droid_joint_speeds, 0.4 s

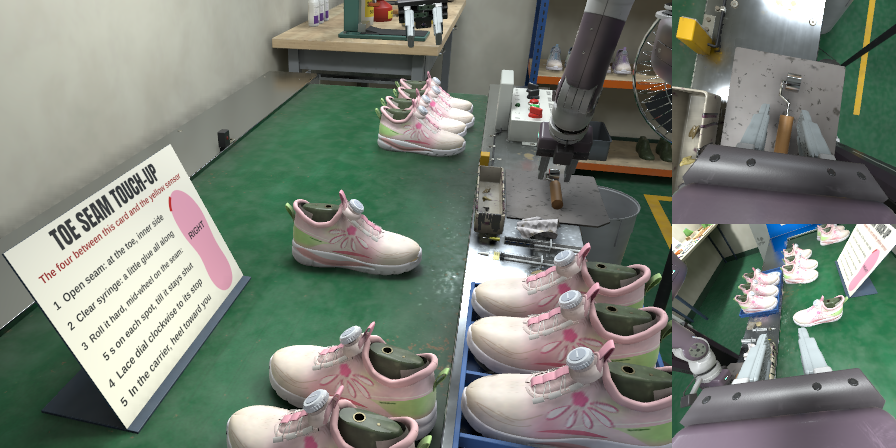R joints 31 49 50 18 -133 -102 -124, 502 -273 317, -5 87 -50, 99 -1 -11, 40. L joints -65 80 0 88 -49 -20 -163, 217 -294 48, -7 -49 -87, -99 16 -1, 40. Torso joints 854. Base. Camera 545 876 512, 9 -88 -46, -99 -11 0

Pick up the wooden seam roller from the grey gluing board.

[0.00, 0.00, 0.00, 0.00, 0.00, 0.00, 0.00, 0.57, -0.02, 0.03, 0.00, -0.04, 0.03, -0.01, -0.01, 0.57, 0.000, 0.000, 0.000, 0.000]
